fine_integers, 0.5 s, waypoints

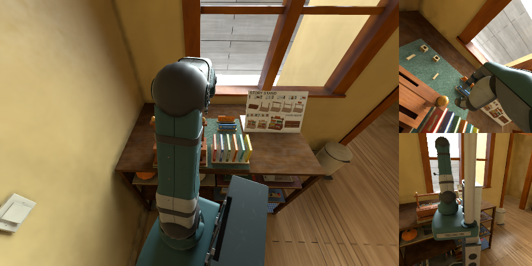R 155 -521 333, -9 9 -99, 26 -96 -11, 14, tips 15 26 124, 15 67 125, 6 44 74. Base. Head -70 47. Camera -33 99 843, 23 -64 -73, -94 -34 0
15545,-52091,33313,-30120,-3984,1175,1396,1504,2636,12448,1506,6694,12545,617,4370,7373,0,0,0,-12204,8199

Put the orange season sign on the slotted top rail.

12288,-64267,26834,-31240,-3941,1964,842,1458,2951,12471,1481,6389,12565,633,4354,7392,-5,-1,3,-12126,8194
